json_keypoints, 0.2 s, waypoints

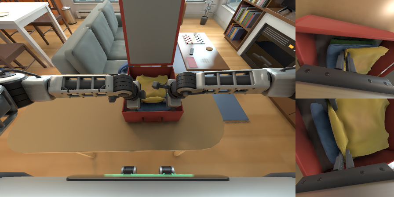R 426 -90 68, 34 16 -93, 94 1 35, 8. L 419 37 68, 35 -20 -91, 93 1 36, 7. Base. Head 0 54. Camera 112 0 514, 58 0 -81, 0 -100 0
{"right": {"points": [384.5, -109.1, 179.2, 412.7, -89.9, 63.3, 438.5, -89.6, 72.9]}, "left": {"points": [376.9, 61.1, 177.4, 431.5, 37.0, 72.5, 406.3, 36.7, 62.9]}, "base": [0.0, 0.0, 0.000], "head": [0.001, 0.950]}

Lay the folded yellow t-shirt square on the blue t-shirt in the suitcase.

{"right": {"points": [380.4, -108.7, 179.0, 407.9, -89.7, 63.0, 431.6, -89.7, 71.4]}, "left": {"points": [373.3, 62.5, 178.6, 423.8, 37.9, 71.9, 400.5, 37.9, 63.7]}}
